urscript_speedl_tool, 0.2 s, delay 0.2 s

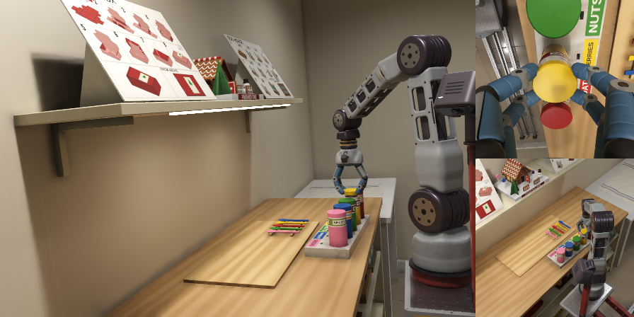R 379 314 1510, -1 100 0, -90 -1 43, 37, tips 20 -26 146, 18 27 146, -18 27 146, -18 -26 146. Base. Camera 467, -1 11 99, 100 9 0

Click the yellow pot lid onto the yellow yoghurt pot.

speedl(in_tool([0.001, -0.002, 0.047, 0.00, 0.00, 0.00]), a=5)
rq_move(211)
set_thumb([0.000, 0.000, 0.000])
set_index([0.000, 0.000, 0.000])
set_middle([0.000, 0.000, 0.000])
set_ring([0.000, 0.000, 0.000])
set_base([0.000, 0.000, 0.00])
